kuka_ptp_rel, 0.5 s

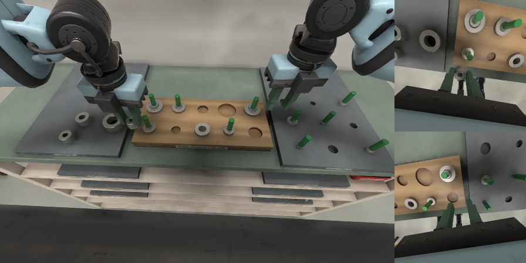R joints 117 41 -80 107 93 -100 61, 484 -186 128, 0 0 -100, 9 -100 0, 30. L joints 126 44 -92 119 -83 91 -110, 432 176 114, 1 0 -100, -7 -100 -1, 27. Torso joints 405. Base. Head 3 56. Camera 185 3 438, 56 3 -83, 4 -100 0

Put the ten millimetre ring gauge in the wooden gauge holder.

R: PTP_REL {A1 -0.79, A2 13.63, A3 0.23, A4 -4.04, A5 -1.44, A6 0.53, A7 -9.49}
L: PTP_REL {A1 -1.52, A2 -14.44, A3 -0.93, A4 -10.96, A5 -1.39, A6 -1.96, A7 -2.25}
L: GRIP(0.4)
